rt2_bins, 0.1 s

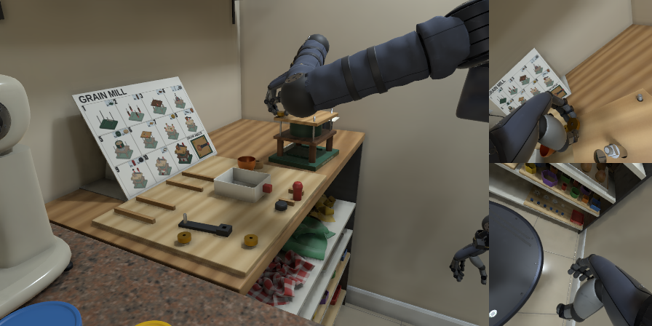R 96 -291 487, -37 0 -93, 93 0 -37, 60, tips 15 9 125, 21 84 126, 4 85 125, -12 85 122, -28 87 109. L 609 146 1069, 0 0 -100, -91 -41 0, 19, tips 13 -30 124, 23 -64 125, 6 -65 124, -10 -41 61, -21 -40 56. Camera -155 956 1308, 71 -61 -35, -65 -76 -1

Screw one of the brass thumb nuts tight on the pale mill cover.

0 128 128 128 128 128 128 95 128 128 128 128 128 128 128 128 128 128 128 128 128 128 128 128 128 128 129 129 86 244 128 128 128 128 128 128 128 128 128 128 127 127 128 128 127
